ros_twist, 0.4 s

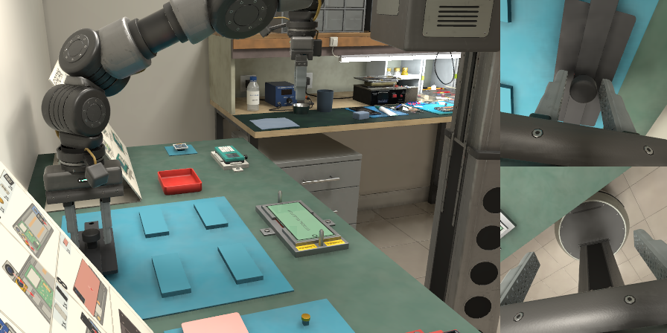R 313 -10 209, 0 0 -100, 0 -100 0, 110. L 658 414 37, 0 0 -100, 93 38 0, 38. Camera 363 1089 390, 5 -95 -32, -100 -6 0

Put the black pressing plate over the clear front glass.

right_twist: {linear: {x: 0.000, y: 0.000, z: 0.000}, angular: {x: 0.00, y: 0.00, z: 0.00}}
right_gripper: {position: 0.110}
left_twist: {linear: {x: 0.001, y: 0.001, z: -0.001}, angular: {x: 0.00, y: 0.00, z: -0.03}}
left_gripper: {position: 0.000}
